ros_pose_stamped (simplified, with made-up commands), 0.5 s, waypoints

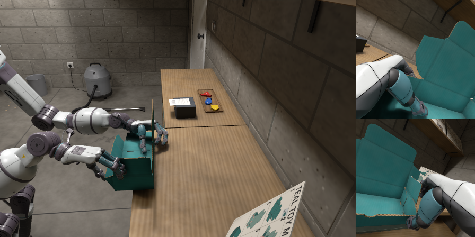R 664 -257 942, 57 -7 -82, 73 -41 54, 80, tips 22 7 153, 30 108 155, 6 108 154. L 829 -27 897, 37 -85 -38, -92 -26 -31, 55, tips 23 8 153, 29 -54 144, 6 -80 154. Base. Camera 834 -929 1568, 8 85 -51, 100 -9 1
right_pose: {position: {x: 0.6642, y: -0.2573, z: 0.9422}, orientation: {x: 0.808, y: 0.507, z: 0.231, w: 0.191}}
right_gripper: {position: 0.0803}
right_thumb: {thumb_x: 0.0217, thumb_y: 0.0073, thumb_z: 0.1528}
right_index: {index_x: 0.0303, index_y: 0.1078, index_z: 0.1553}
right_middle: {middle_x: 0.0057, middle_y: 0.1081, middle_z: 0.1544}
left_pose: {position: {x: 0.8288, y: -0.0272, z: 0.8973}, orientation: {x: 0.607, y: -0.565, z: 0.512, w: 0.224}}
left_gripper: {position: 0.0550}
left_thumb: {thumb_x: 0.0225, thumb_y: 0.0079, thumb_z: 0.1530}
left_index: {index_x: 0.0286, index_y: -0.0545, index_z: 0.1437}
left_middle: {middle_x: 0.0060, middle_y: -0.0804, middle_z: 0.1542}
base: {forward: 0.0000, left: 0.0000, turn_left: 0.000}

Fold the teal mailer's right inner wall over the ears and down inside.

right_pose: {position: {x: 0.6816, y: -0.2447, z: 0.9520}, orientation: {x: 0.740, y: 0.592, z: 0.261, w: 0.182}}
right_gripper: {position: 0.0793}
right_thumb: {thumb_x: 0.0212, thumb_y: 0.0080, thumb_z: 0.1538}
right_index: {index_x: 0.0303, index_y: 0.1078, index_z: 0.1543}
right_middle: {middle_x: 0.0057, middle_y: 0.1087, middle_z: 0.1544}
left_pose: {position: {x: 0.8264, y: -0.0289, z: 0.8813}, orientation: {x: 0.599, y: -0.582, z: 0.510, w: 0.207}}
left_gripper: {position: 0.0711}
left_thumb: {thumb_x: -0.0084, thumb_y: 0.0258, thumb_z: 0.1404}
left_index: {index_x: 0.0290, index_y: -0.0520, index_z: 0.1419}
left_middle: {middle_x: 0.0060, middle_y: -0.0802, middle_z: 0.1544}
base: {forward: 0.0003, left: 0.0000, turn_left: 0.000}
